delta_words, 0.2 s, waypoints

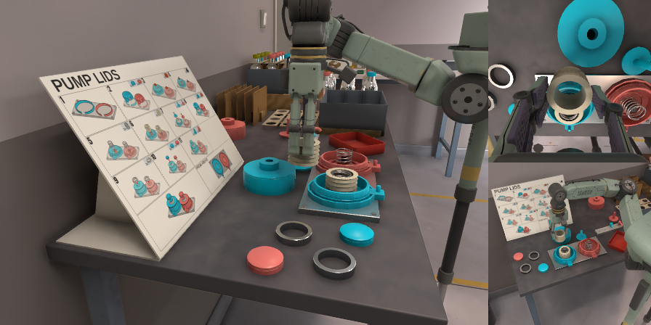R 110 199 643, -1 100 0, 30 1 96, 58. Base. Camera 315, -1 35 94, 100 2 0

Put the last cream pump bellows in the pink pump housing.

R right 40 up 4 away 40 tipright 1 close 1 B500500500
